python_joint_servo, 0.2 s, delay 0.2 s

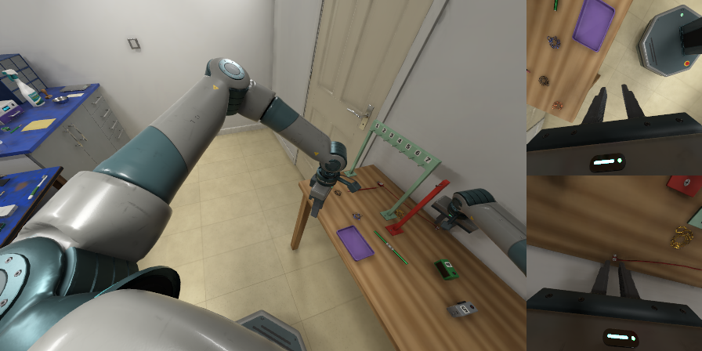R joints 57 40 -63 62 -139 69 -117, 791 -495 39, 35 -29 -89, 64 77 -1, 21. L joints 101 12 -122 100 -83 57 -19, 566 7 138, 0 -4 -100, -98 19 0, 36. Torso joints 788. Base. Head 25 45. Camera 131 32 715, 64 30 -71, 42 -91 0
right.servo_j([0.999, 0.695, -1.091, 1.088, -2.422, 1.212, -2.036])
right.gripper.move(0.021)
left.servo_j([1.760, 0.215, -2.125, 1.737, -1.448, 1.003, -0.330])
left.gripper.move(0.036)
torso.move(0.788)
base.move(0.000, 0.000, 0.000)
head.move(0.435, 0.787)

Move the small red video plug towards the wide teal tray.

right.servo_j([0.978, 0.688, -1.096, 1.054, -2.418, 1.150, -2.068])
